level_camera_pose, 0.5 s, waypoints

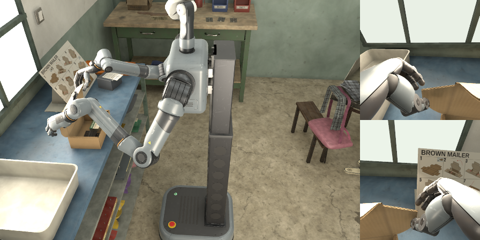R -568 958 1554, -26 86 -44, -88 -2 48, 28, tips 17 24 124, 26 69 125, 6 69 124, -15 70 121. L -587 955 1203, -21 86 47, 93 2 37, 29, tips 17 -24 123, 26 -69 125, 6 -69 124, -15 -69 121. Base. Camera 1981, -1 61 79, 100 2 0
R358739639474586456412498548028t500500500i500500500m500500500r500500500 L353739551479586547593502537029t500500500i500500500m500500500r500500500 B500500500

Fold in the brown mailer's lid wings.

R357740631474586456412498548029 L354739558479586547593503537028i500501500
